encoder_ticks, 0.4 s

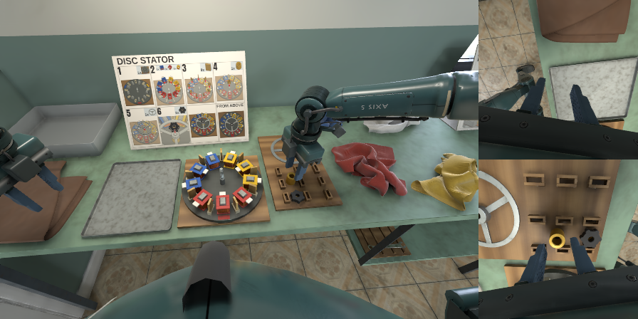R joints 98 41 -116 98 -86 69 -50, 474 -203 66, 0 0 -100, -97 -25 0, 39. L joints 91 77 -91 114 -90 90 -75, 393 364 148, 1 0 -100, 93 -37 1, 41. Torso joints 378. Base. Camera 109 -9 507, 69 -7 -72, -11 -99 0
3166,2517,731,3160,1067,2833,1476,39,3088,2926,1012,3341,1028,3070,1194,41,378,0,0,2048

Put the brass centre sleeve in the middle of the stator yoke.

3154,2512,728,3150,1060,2824,1475,39,3088,2926,1012,3340,1028,3070,1194,41,378,0,0,2048
